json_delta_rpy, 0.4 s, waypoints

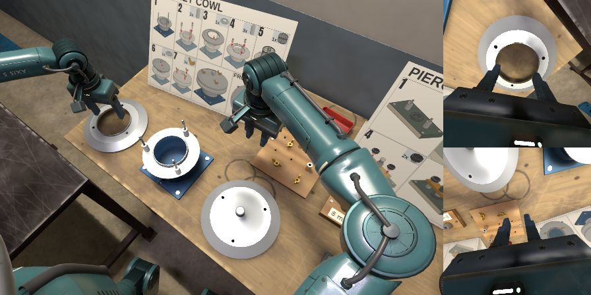R 543 -140 126, 0 1 -100, 26 97 1, 29. L 509 296 64, 0 0 -100, -18 98 0, 68. Base. Camera 205 -221 690, 43 23 -87, 38 -92 -5

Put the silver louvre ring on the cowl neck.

{"right": {"position": {"x": 21.7, "y": -141.9, "z": -57.5}, "rotation": {"roll": -0.4, "pitch": -0.3, "yaw": 0.0}, "grip": 0.30}, "left": {"position": {"x": -0.1, "y": 0.1, "z": -0.1}}}
